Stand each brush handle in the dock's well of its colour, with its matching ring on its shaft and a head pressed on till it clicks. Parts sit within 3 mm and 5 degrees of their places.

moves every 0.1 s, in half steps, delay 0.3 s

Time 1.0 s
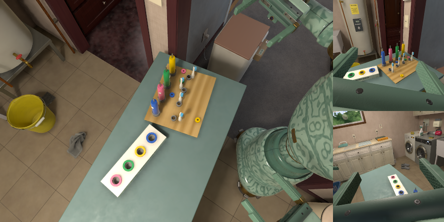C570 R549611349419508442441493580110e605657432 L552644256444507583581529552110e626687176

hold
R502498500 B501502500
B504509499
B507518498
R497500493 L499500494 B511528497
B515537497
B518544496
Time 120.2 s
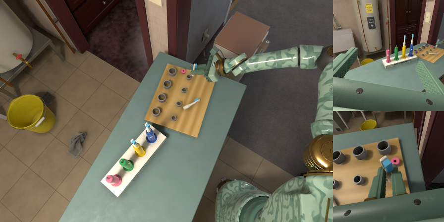C570 R523714382423558526532501595012e627651350 L501644171450507586584529546110e570687087

R470400464500516500500
R464408455500516502500e478510508
R457414447502518502500
R452422442502518500500
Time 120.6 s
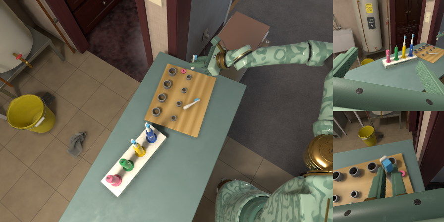C570 R520692378425558532540501592012e631647348 L501644171450507586584529546110e570687087

R448428438500518500500
R447436433500518500500
R446440431500518500500
R444444429500520500500
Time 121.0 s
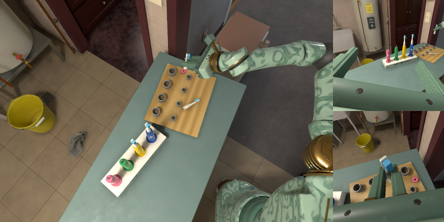C570 R510675367430558541551501586012e623649351 L501644171450507586584529546110e570687087

R443448424500520500500e364508489
R441454422502520498500e362498477
R442458420502520498500e368486465
R442464418502520500500e374482454
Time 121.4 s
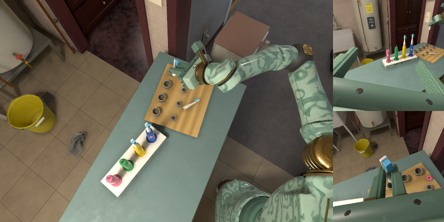C570 R499663352435558550562502578012e600653353 L501644171450507586584529546110e570687087

R442468416502520500500
R443474414500518500500
R441480412500518500500
R443488412500518502500
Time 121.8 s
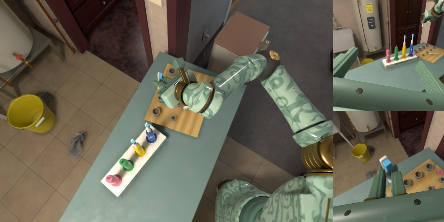C570 R486655335443558559572501569012e572651346 L501644171450507586584529546110e570687087

R444494408502518502500e424446415
R444502408502518500500e434436406
R446510409500516500500e437452399
R450522409498516502500
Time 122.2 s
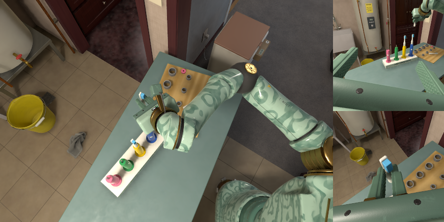C570 R474652317452558566581501559012e551644331 L501644171450507586584529546110e570687087

R452532410498516502500
R457548415500514500500
R462562420500512500500
R470574433500512500500
